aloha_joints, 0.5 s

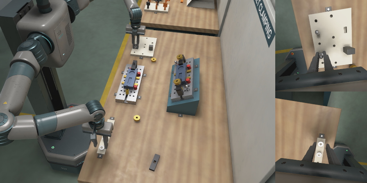R joints 100 82 -110 120 -94 80 -51, 443 -478 898, 0 0 -100, -100 1 0, 42. L joints 101 66 -116 126 -97 74 -30, 462 356 883, 0 0 -100, 100 0 0, 17. Torso joints 698. Base. Camera 720 -1077 1936, -11 68 -72, 98 17 1
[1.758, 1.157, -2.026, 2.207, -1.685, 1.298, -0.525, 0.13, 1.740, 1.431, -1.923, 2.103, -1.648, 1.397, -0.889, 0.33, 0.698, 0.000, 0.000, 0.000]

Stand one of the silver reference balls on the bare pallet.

[1.787, 1.162, -2.007, 2.220, -1.655, 1.329, -0.527, 0.00, 1.740, 1.431, -1.923, 2.103, -1.648, 1.397, -0.889, 0.33, 0.698, 0.000, 0.000, 0.000]
